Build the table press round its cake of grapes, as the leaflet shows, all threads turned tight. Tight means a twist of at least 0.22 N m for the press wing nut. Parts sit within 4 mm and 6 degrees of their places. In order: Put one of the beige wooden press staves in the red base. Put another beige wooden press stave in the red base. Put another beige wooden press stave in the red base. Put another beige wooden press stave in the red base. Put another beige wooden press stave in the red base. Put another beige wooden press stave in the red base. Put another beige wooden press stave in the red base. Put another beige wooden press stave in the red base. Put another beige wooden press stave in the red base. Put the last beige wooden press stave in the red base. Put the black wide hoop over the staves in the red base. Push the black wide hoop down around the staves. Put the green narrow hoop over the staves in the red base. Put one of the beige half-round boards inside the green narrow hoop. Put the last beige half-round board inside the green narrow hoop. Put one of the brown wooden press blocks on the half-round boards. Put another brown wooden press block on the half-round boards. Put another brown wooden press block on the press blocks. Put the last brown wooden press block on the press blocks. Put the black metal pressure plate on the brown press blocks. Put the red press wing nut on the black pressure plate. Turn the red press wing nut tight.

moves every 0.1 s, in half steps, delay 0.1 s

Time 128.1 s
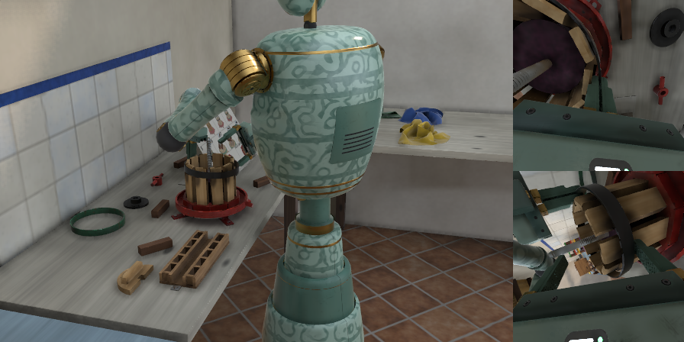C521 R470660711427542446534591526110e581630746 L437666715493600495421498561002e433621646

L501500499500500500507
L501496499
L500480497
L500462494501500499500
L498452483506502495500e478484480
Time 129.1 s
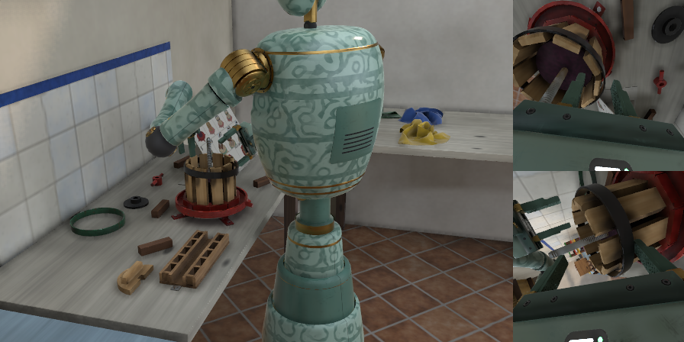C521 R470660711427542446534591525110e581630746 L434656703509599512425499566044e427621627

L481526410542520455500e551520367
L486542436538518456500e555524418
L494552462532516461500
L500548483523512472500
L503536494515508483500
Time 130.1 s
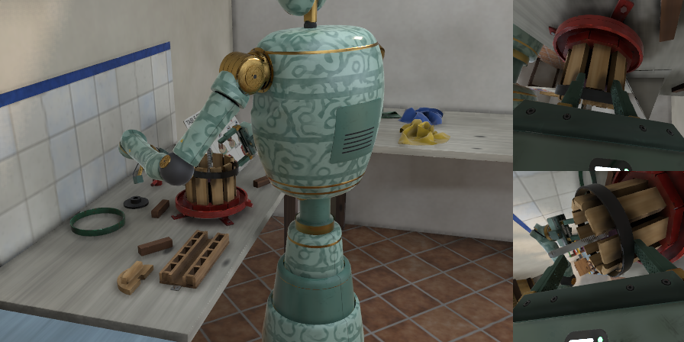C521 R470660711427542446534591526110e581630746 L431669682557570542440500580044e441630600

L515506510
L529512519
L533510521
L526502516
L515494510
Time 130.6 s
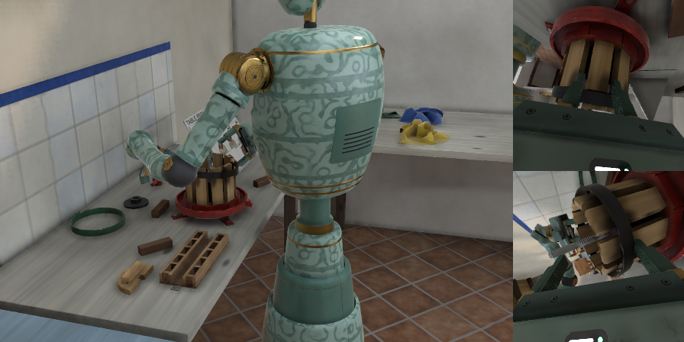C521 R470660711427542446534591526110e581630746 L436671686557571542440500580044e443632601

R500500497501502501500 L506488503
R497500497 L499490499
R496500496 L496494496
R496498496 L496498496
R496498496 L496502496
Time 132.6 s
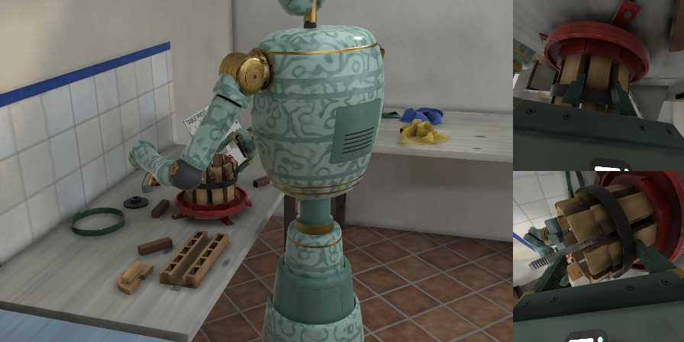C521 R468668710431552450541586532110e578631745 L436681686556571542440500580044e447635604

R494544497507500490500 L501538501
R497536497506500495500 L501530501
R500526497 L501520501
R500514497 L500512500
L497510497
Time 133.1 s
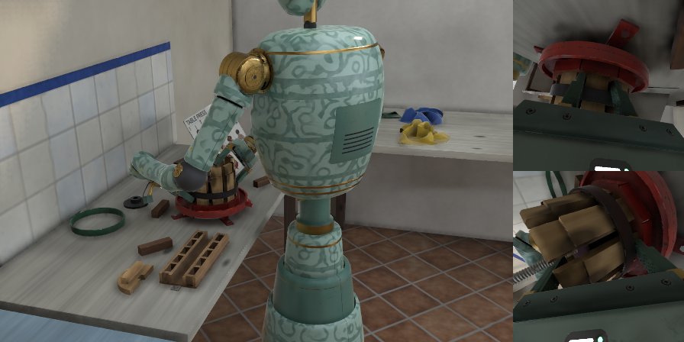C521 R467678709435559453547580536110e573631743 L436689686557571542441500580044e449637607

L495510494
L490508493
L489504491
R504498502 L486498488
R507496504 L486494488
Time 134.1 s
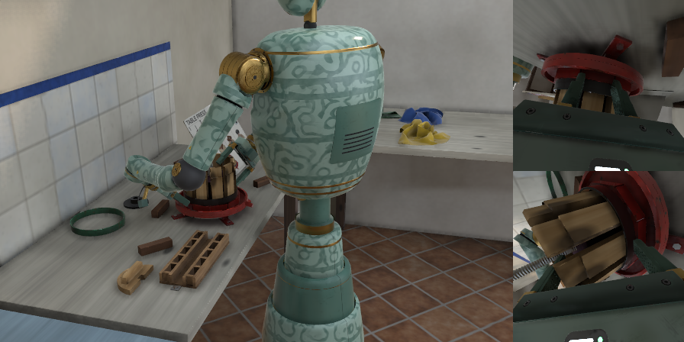C521 R470676711434559453547581536110e576631744 L432691683557571542440500580044e448637607

R504496502
hold
hold
hold
hold
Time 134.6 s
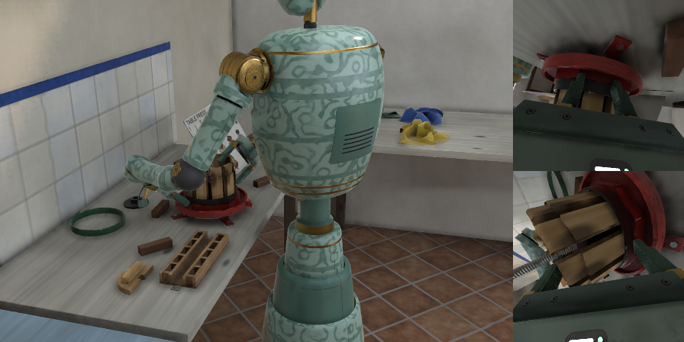C521 R471676712435559453547581536110e577630745 L432691683557571542440500580044e448637607

hold
hold
hold
hold
hold
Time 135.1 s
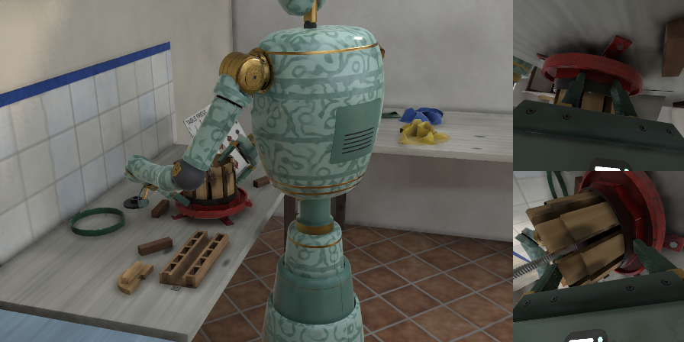C521 R471676712435559453547581536110e577630745 L432691683557571542440500580044e448637607

hold
hold
hold
hold
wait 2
R514486509 L489484491
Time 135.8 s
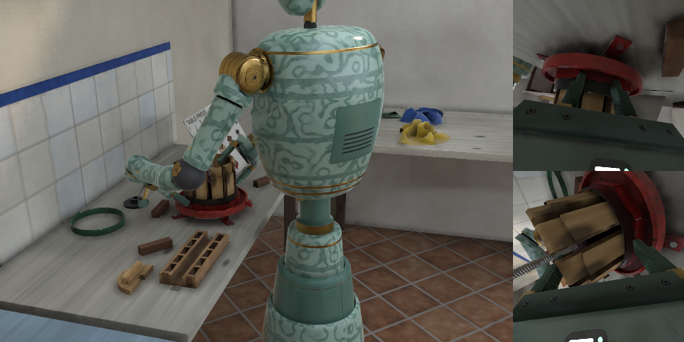C521 R471676712435559453547581536110e577630745 L432691683557571542440500580044e448637607

R532472522 L475470482499498501482
R554452540 L453470479494492508500e482484484
R571440552501500499500e571454546 L430478481487482515500e482484487
R589438562506500492500 L400492484475466526500e476482495
R601444569512500483500 L375502484465454533500e469478505
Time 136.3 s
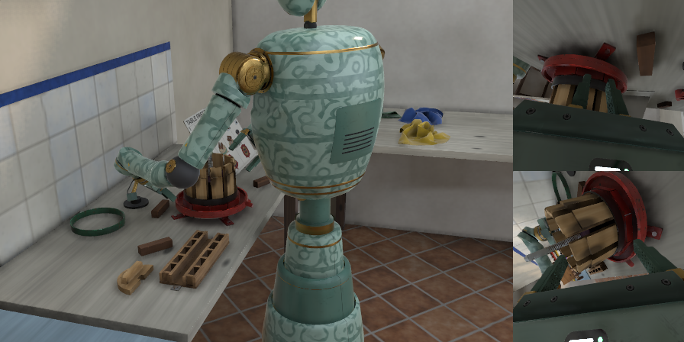C521 R483665721435560454548580537110e588625752 L420685679547578542433500574026e445634604

R608450574518498475500 L360506483457446536500e461476523
R611452577519498471500 L358506480452444534500e456474541
R611454577519500471500 L379510482454450527500e460478554
R614454580521500469500 L403516482457456521500e467482561
R614454577521498469500 L440526486464464515500e483490558
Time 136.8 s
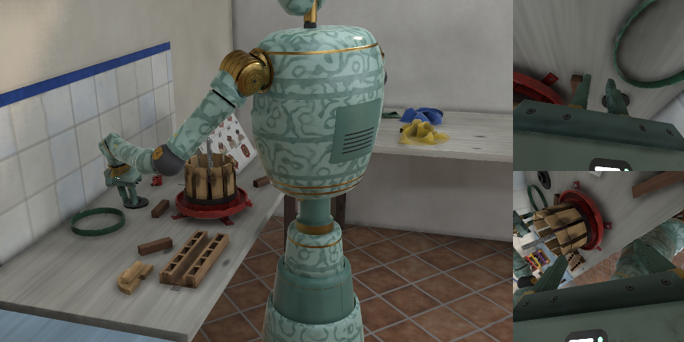C521 R512652740451580466564560548110e608604762 L387688674509598518407501537026e434627612

R614454577521498469500 L465532489473472512500
R617452577521500469500 L486530494480482508500
R614452577521500469500 L496520496489490505500
R615452578521500469500
R617450580519500468500 L500504500499498501500
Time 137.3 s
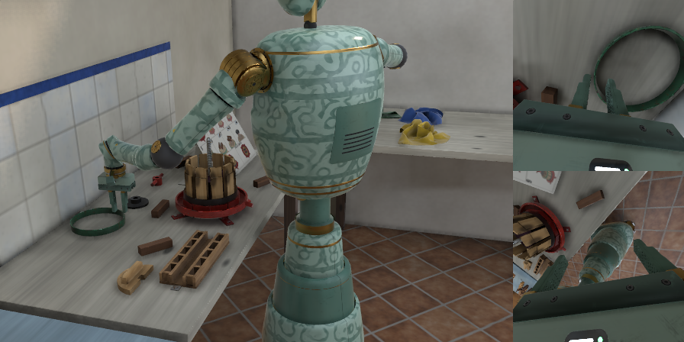C521 R541640760474595483576532556110e625584760 L380694672500600500402500519026e432626623

R611452577521500469500 L500500500
R603454571518500472500
R583464556515500478500
R561472541510500482500
R536484526507500487500
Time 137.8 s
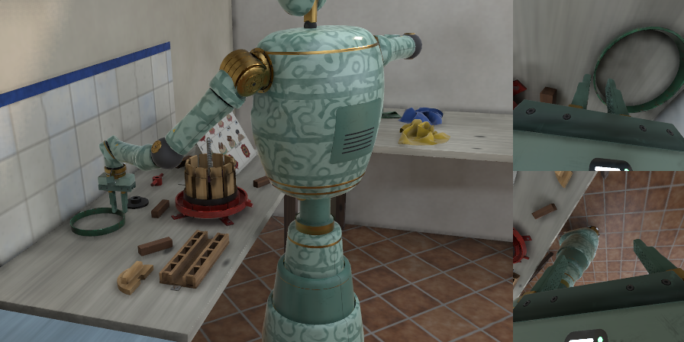C521 R567629777496600498581505559110e636574754 L380694672499600500402499518026e432626623

R521490516
hold
hold
hold
L506520495
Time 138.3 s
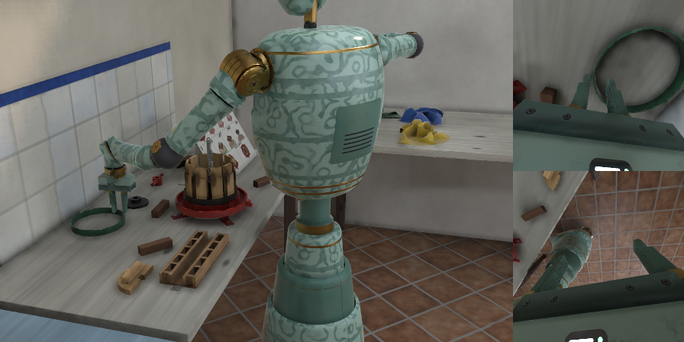C521 R570627780500600500581500559110e637573753 L380694672499600500402499518026e432626623

L510542490
L509550492
L504540496
L501524499500500500500
hold
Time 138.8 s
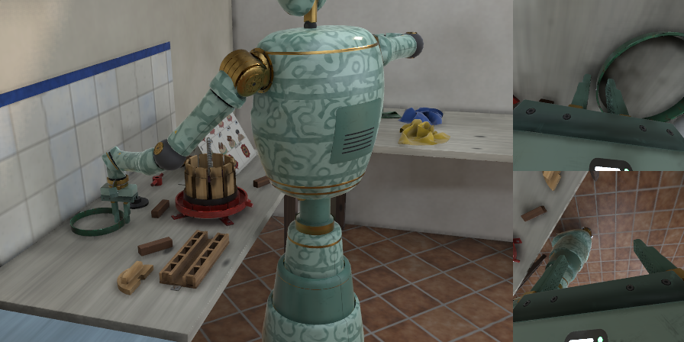C521 R570627780500600500581500559110e637573753 L382704671500600500402500518026e434628624

hold
L500498500500500500474
hold
hold
hold
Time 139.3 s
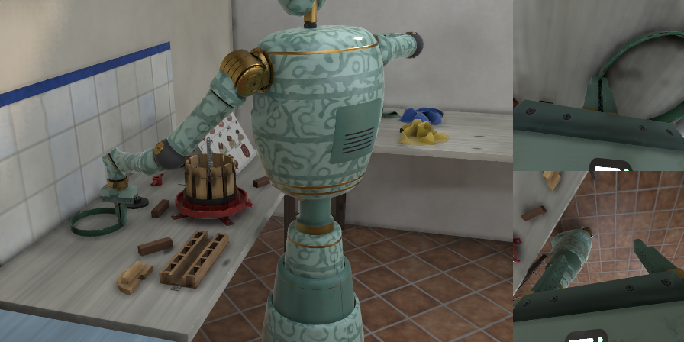C521 R570627780500600500581500559110e637573753 L382704671500600500402500519003e434628625

hold
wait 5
L500476500
L500450500500500500500
R503498500 L497416500
L500388500
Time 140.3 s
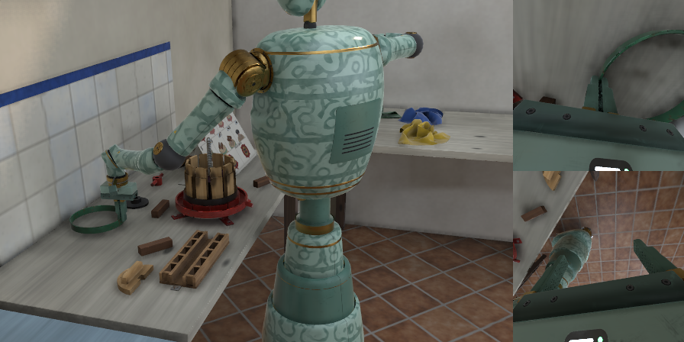C521 R570627780500600500581500559110e637573753 L382700671501600500402501518003e433627623

L506368503
L515362505500498500500
L536368515500492500500
L557380526500486500500
L582398538500480500500
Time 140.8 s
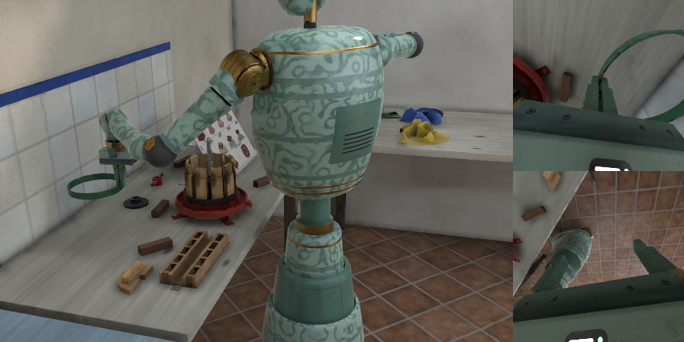C521 R570627780500600500581500559110e637573753 L385668673500600500401500515003e428622615

L602416547500474500500
L613436550500472500500
L619444553500470500500e475466526
L619448553500470500500e478470543
L621446556500470500500e477464557
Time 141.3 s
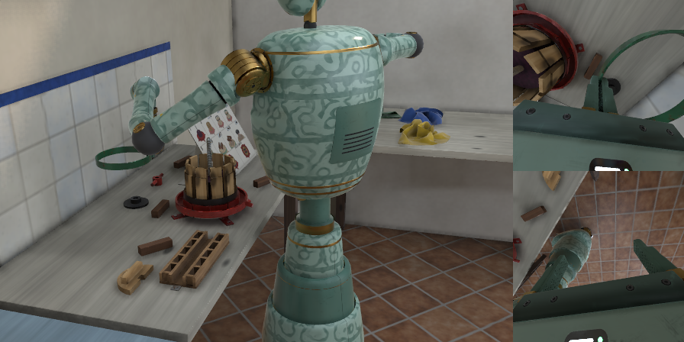C521 R571627780500600500581500559110e637573753 L411648685500600500400500492003e421612616

L620446554501470499500e478460570
L620446554501470499500e482456583
L617448554500470500500e490452595
L617448554499470501500e498450603
L619456553499470501500
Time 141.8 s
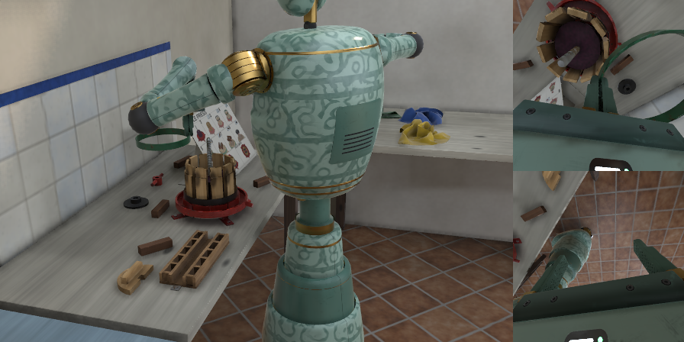C521 R570627780500600500581500559110e637573753 L442635699500600500407500464003e416601635

L613470550500472500500
L598496545501476501500e533486587
L577530535501482501500
L550568521500488500500
L531596512500492500500e540582501
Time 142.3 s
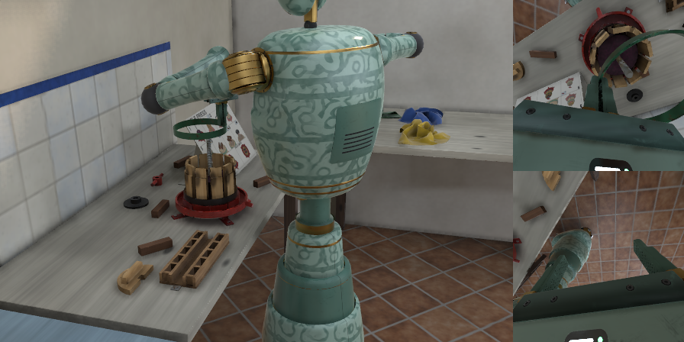C521 R571627781500600500581500559110e637573753 L468632712500600500418500443003e423596658

L514594506e537582487
L506576500e530562482
L501548499
L501526499
L500508500
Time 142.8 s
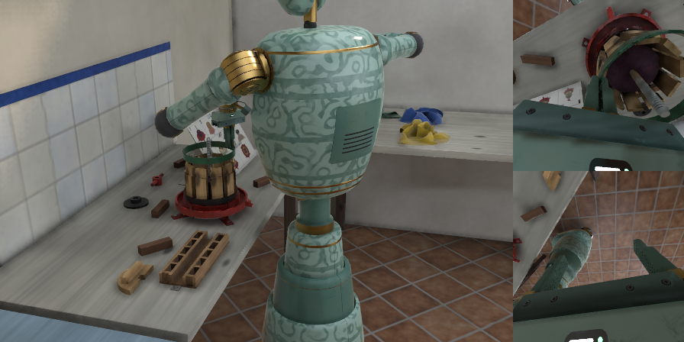C521 R571627780500600500581500559110e637573753 L472653714501600500420501440003e431614655

hold
hold
L497496497500504497500
L494496497503506494500
L497502497503504494500
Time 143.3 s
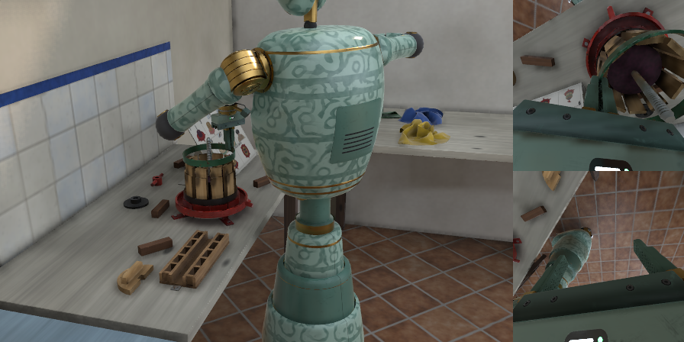C521 R571627780500600500581500559110e637573753 L472654714503600501419503442003e431615655

L499508499502502496500
L500512500503500497500
L501512501503500497500
L501512499503500497500
L500510497504500496500
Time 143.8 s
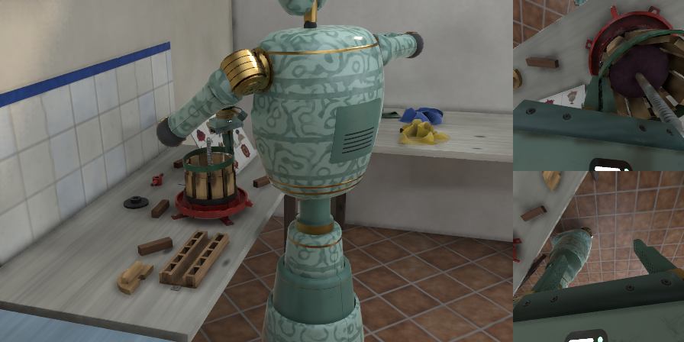C521 R571627780500600500581500559110e637573753 L472657714508600504418509443003e432619650

L500506497504500496500
L499504499502500496500
hold
hold
hold
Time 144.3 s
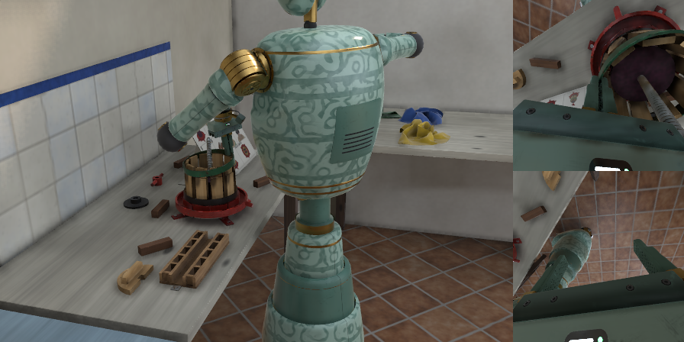C521 R571627780500600500581500559110e637573753 L471659714512599507419514443003e433621647

L501500499500500500510
L501500499500500500509
hold
hold
hold
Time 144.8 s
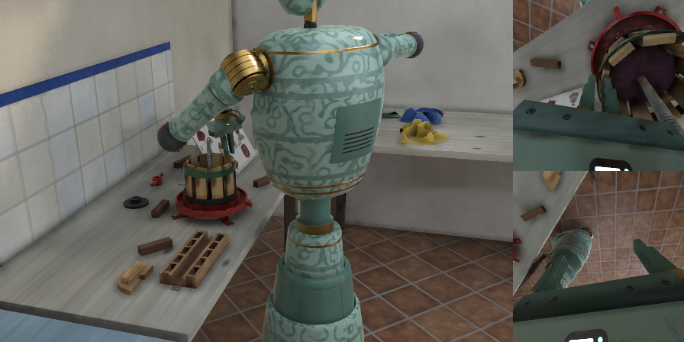C521 R571627780500600500581500559110e637573753 L471659714512599507419514443012e433621647

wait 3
R483514505503506500460 L499478499e494492505
R463532513504516502460 L497452497e483474514
R436554522506526503460 L486422491e463448516
R414570531507534504470 L475404479499500501500e450426508
R400584534508540503500 L453406459497500503500e441422481
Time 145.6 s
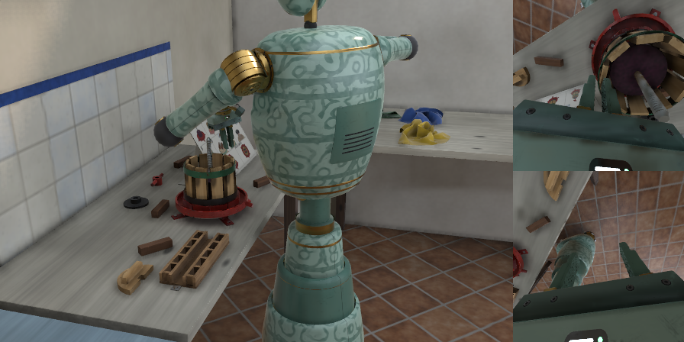C521 R563633783499600502587500550058e631577757 L471650713511599508419514443012e429616649

R394588537510544505500 L431422439496500504500e441428449
R393590535511544503500 L412448421496500504500e446444414
R391592536511546503500 L399468411496500504500e456456390
R391592537513544502500 L392482406494500505500e470466377
R396592535513544502500 L392486406494500505500e482466374
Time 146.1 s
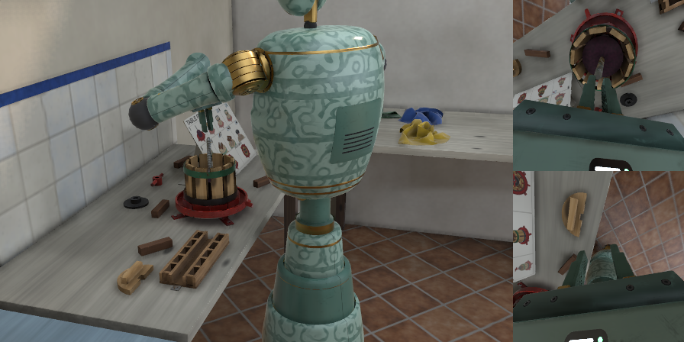C521 R536656793499599510599499514040e605593767 L452632697508600506418510443012e415600633

R410600530514544500500e380542495 L394486408496500507500e494462377
R429604526513544499500e386526490 L395486406496500507500e503456381
R454592518511538500500e410522486 L397488408494500505500e510452389
R477574511508528500500e441526481 L402488414494500505500e516448403
R494548505506516500500e469520485 L423490433e516456430
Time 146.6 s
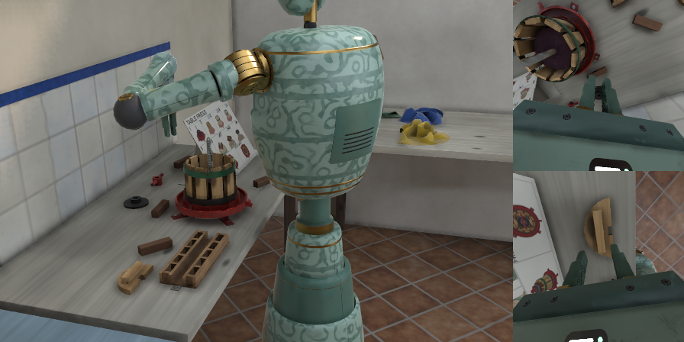C521 R515682801506598519597499475040e575604765 L424629672503600502418504443012e414589601

R500526503504508499500e483510491 L445492450498500504500
R501510501503504500500e496502498 L467494471
L482496484
L493498493499500501500
L497500497
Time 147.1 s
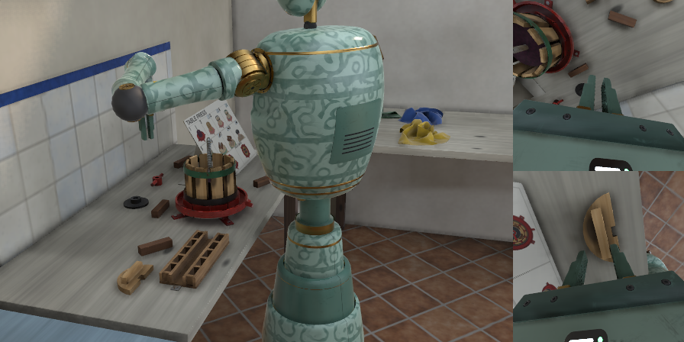C521 R514689801508597521594500467040e570607763 L411627661501600501418501443012e417581589

hold
hold
R510522499500496500500
R518546496
R518554496500496500500
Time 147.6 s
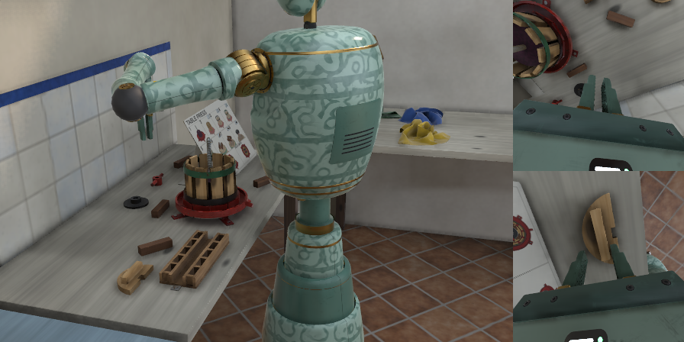C521 R516692801507597521595500469040e571608763 L410627660500600500418500443012e417581589

R507544499
R501526499
hold
hold
R503500500500500500460
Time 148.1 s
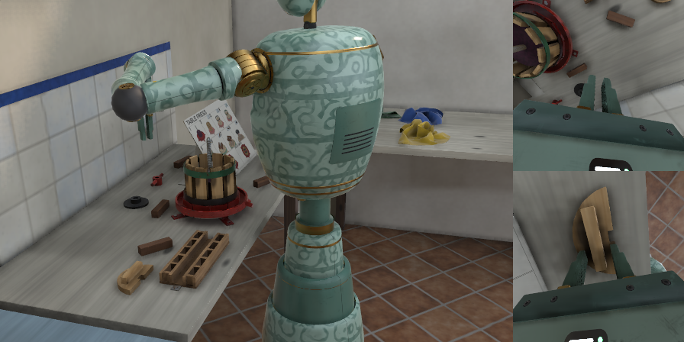C521 R517700801507597522595500470040e569612760 L410627660500600500418500443012e417581589

hold
hold
hold
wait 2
R499478499
R499456496500496500500
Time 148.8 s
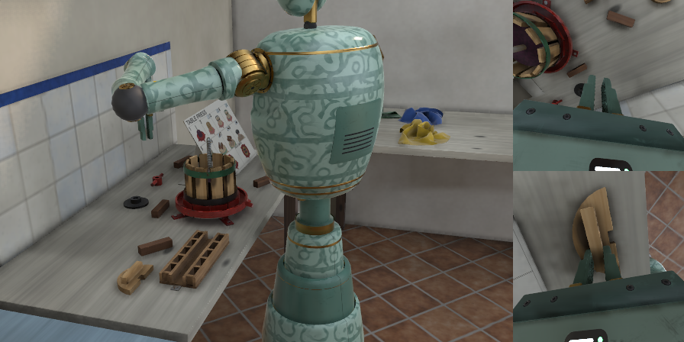C521 R517700801507597521595500470017e569612760 L410627660500600500418500443012e417581589

R492448483500482500500
R481448466500466500500
R466444444500446500500
R455436427500430500500
R452432414500420500500
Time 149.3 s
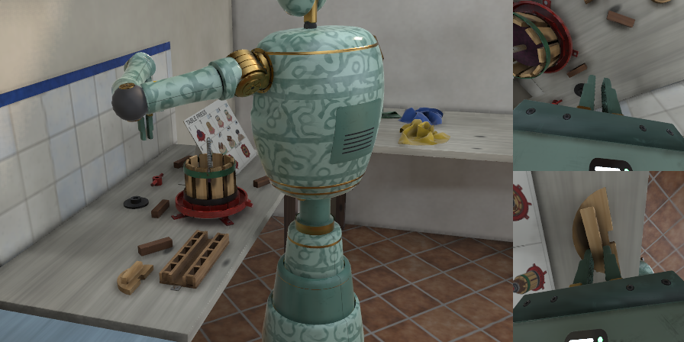C521 R513688794502597523600500493017e576606765 L410627661500600500418500443012e417581589

R450428409500416500500
R448426407500414500500
R448428407500414500500
R448428404499412499500
R450428404499414499500
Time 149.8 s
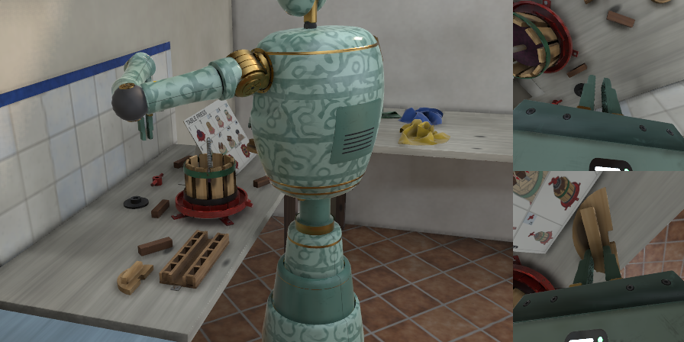C521 R500670771486597518577499563017e576595769 L410627660500600500418500443012e417581589

R449426402500414500500
R449426402500412500500
R450426404499412501500
R449426402499412501500
R450426401500414500500
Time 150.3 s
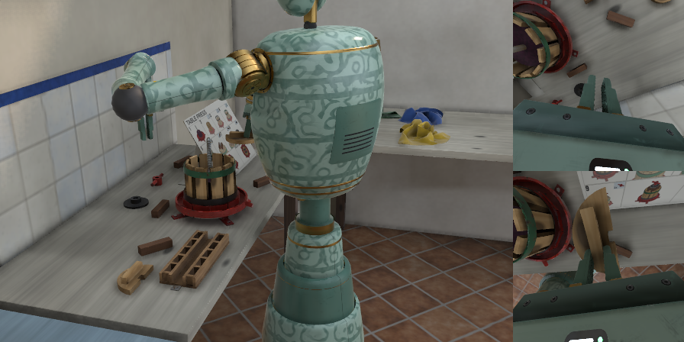C521 R487651746478597503510499599017e565584770 L410627660500600500418500443012e417581589

R453426401499414499500
R453426401499414499500
R456428404499414501500
R457436405499416501500
R460454411499422501500
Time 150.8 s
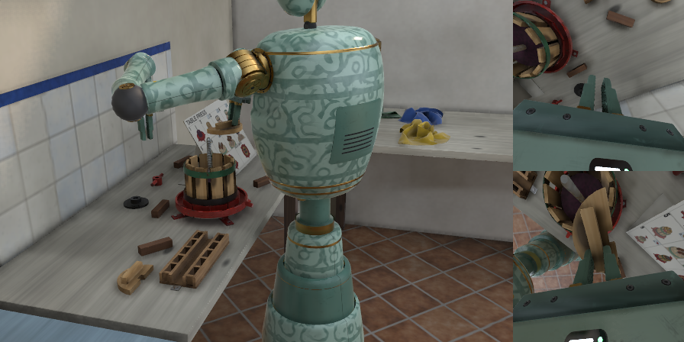C521 R475632721483598486437500577017e546571764 L410627660500600500418500443012e417581589

R467488427499434501500
R475524444500448500500
R484566466500466500500
R492594480499482501500
R497592491499492501500
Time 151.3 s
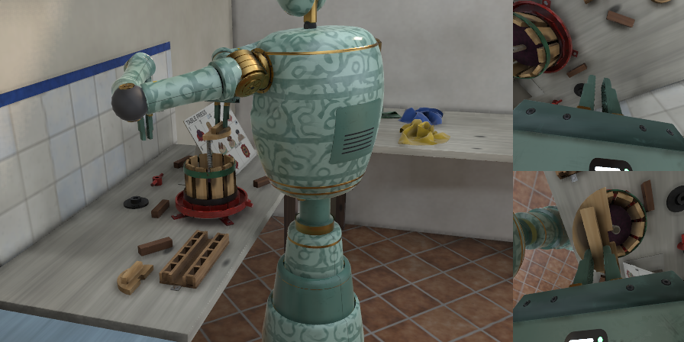C521 R466634703493598479406501533017e530570752 L410627660500600500418500443012e417581589

R500576497
R500548500
R501526501
R501510501
hold
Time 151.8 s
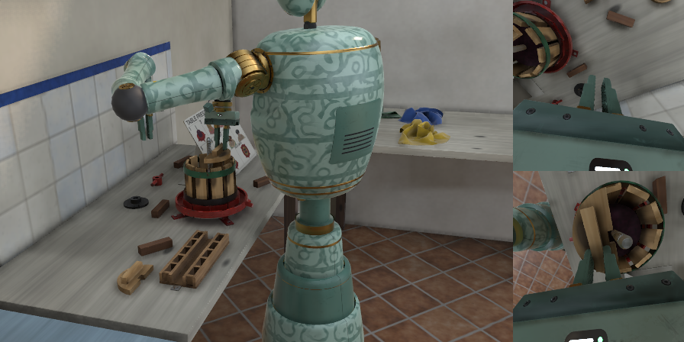C521 R466651702494597479404500530017e529581750 L410627660500600500418500443012e417581589

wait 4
R503496500
hold
hold
hold
R494508503
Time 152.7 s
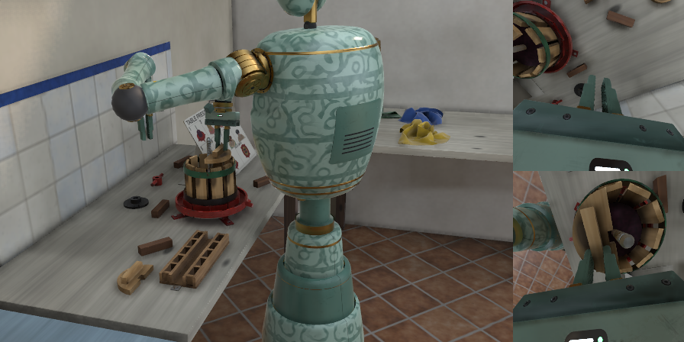C521 R466651702494597479405500530017e529581750 L410627660500600500418500443012e417581589

R489520505499502501500
R491534505
R497544503
R501552499
R501554499
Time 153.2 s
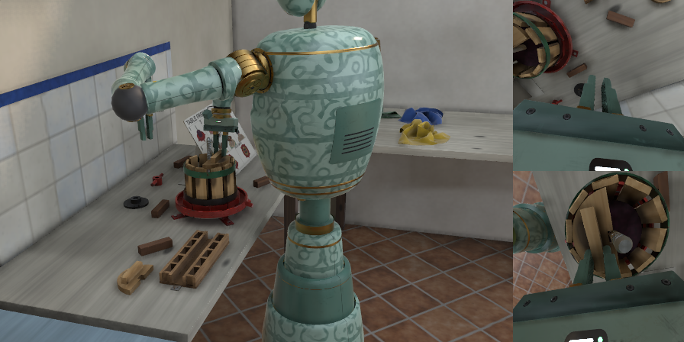C521 R465658703493597478405500531017e529585749 L410627660500600500418500443012e417581589

R500544500
R500526500
R501512501
hold
hold
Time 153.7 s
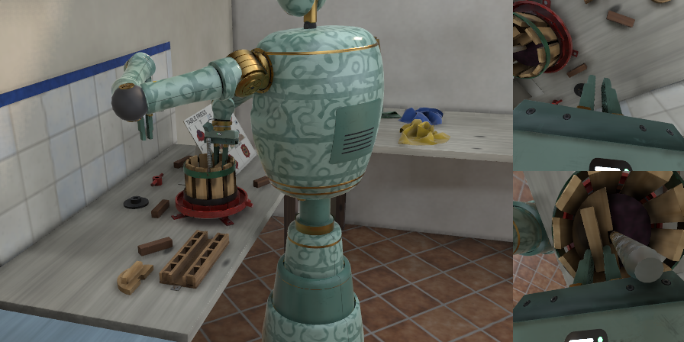C521 R465668703493597478405500531017e529591747 L410627660500600500418500443012e417581589

R501498499
R501498499500500500510
R501498499500500500506
hold
hold
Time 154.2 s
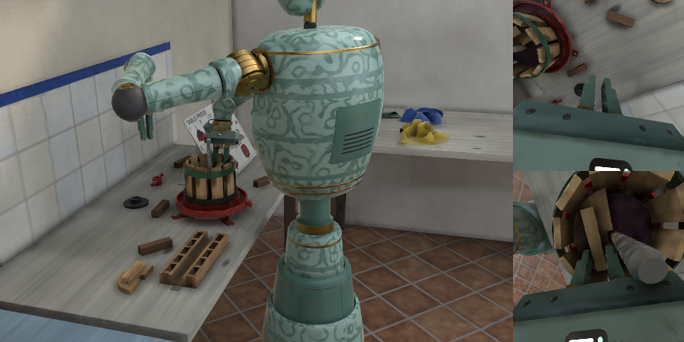C521 R465668703493597478405500531023e529591747 L410627660500600500418500443012e417581589

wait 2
R500478500 L500512483499506499528
R503458500 L500526462496512498500
R508446503 L500546434493520496500
R518450510 L502562415490528493500
R539460529503500500500 L500574401487534493500
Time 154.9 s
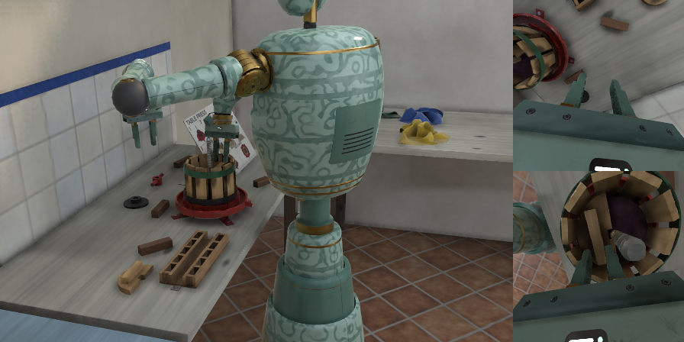C521 R465661704493597478405500531023e529587749 L410633653502600497413500450040e420575583

R564472547504500499500 L499578394486536494500
R584474563506500497500e573474560 L499578391486536497500
R601472575506500497500 L499580391486536497500
R609470581507500496500 L499582388486538497500
R610470578507500496500 L497580390484538498500
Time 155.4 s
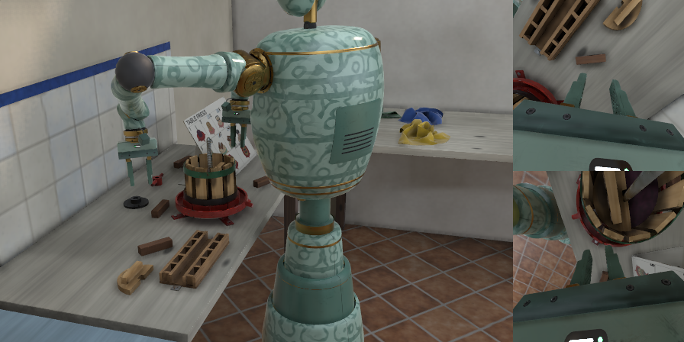C521 R483652717493598482405499531023e545578763 L409654625503599483402500480040e425559576

R608470579507500496500 L495580389484538501500
R611470582506500495500 L495582389484536501500
R611470582506500495500 L497580398486536502500
R612470581507500496500 L497578409486534502500
R612468581507498496500 L496570438489528503500
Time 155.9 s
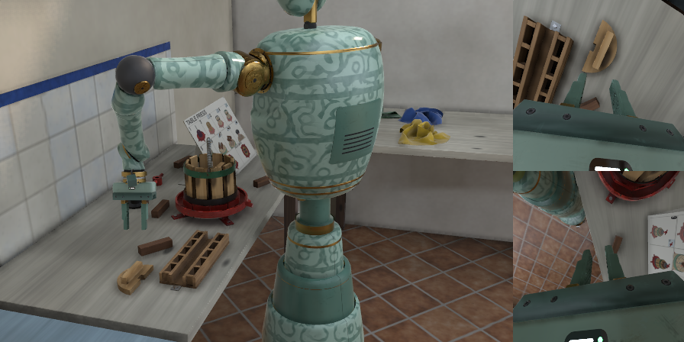C521 R511644737495599488405499531023e576568773 L408676596496595470401500514040e424562576

R612468581507498496500 L497558467493520504500
R611470582507500496500 L497540489496514504500
R611470582507500496500 L499522499497508503500
R609468581506500495500 L499508501
R609468581506500495500
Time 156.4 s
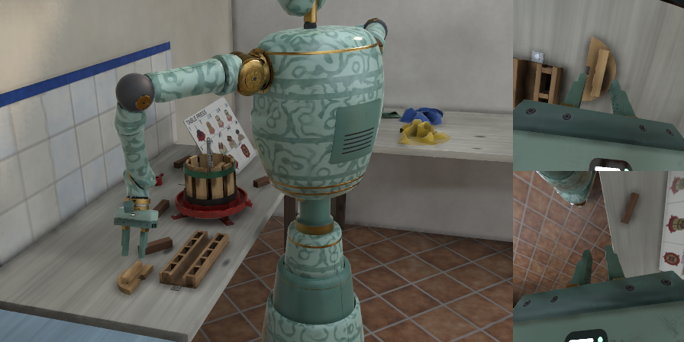C521 R540635758497600494405499531023e611562768 L407689587488593465405500531040e423572577

R607470578507500496500
R601474572507500496500
R582478558506500495500
R557484543504500496500
R535490528 L500500500
